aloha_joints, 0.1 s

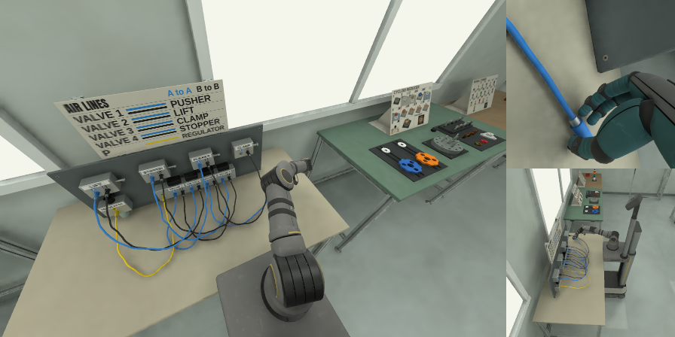R joints 13 81 -51 65 113 68 -137, 568 -285 15, 28 -18 -94, 76 65 10, 23, tips 12 22 104, 20 57 105, 5 57 105. Torso joints 586. Base. Camera 14 126 759, 64 -27 -72, -40 -92 0
[0.233, 1.416, -0.885, 1.129, 1.974, 1.185, -2.388, 0.28, 0.012, 0.022, 0.104, 0.020, 0.057, 0.105, 0.005, 0.057, 0.105, 0.586, 0.000, 0.000, 0.000]

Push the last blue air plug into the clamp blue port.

[0.234, 1.418, -0.884, 1.127, 1.975, 1.183, -2.389, 0.26, 0.012, 0.024, 0.104, 0.020, 0.055, 0.105, 0.005, 0.055, 0.105, 0.586, 0.000, 0.000, 0.000]
